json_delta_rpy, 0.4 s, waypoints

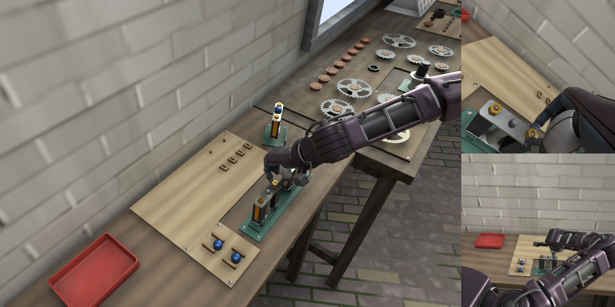R 555 -144 971, 0 0 -100, 100 10 0, 3, tips 12 27 104, 14 48 105, 6 38 58, -8 34 53, -18 34 48. Base. Camera 263 254 1536, 53 -47 -70, -66 -75 1

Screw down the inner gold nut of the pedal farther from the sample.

{"arm": {"position": {"x": -0.2, "y": 0.2, "z": 0.3}, "grip": 0.12, "thumb": {"thumb_x": -1.4, "thumb_y": -4.3, "thumb_z": 0.2}, "index": {"index_x": 1.5, "index_y": 5.0, "index_z": 0.2}, "middle": {"middle_x": 0.0, "middle_y": -0.1, "middle_z": 0.0}, "ring": {"ring_x": 0.0, "ring_y": 0.0, "ring_z": 0.1}, "little": {"little_x": 0.2, "little_y": 0.0, "little_z": 0.0}}}
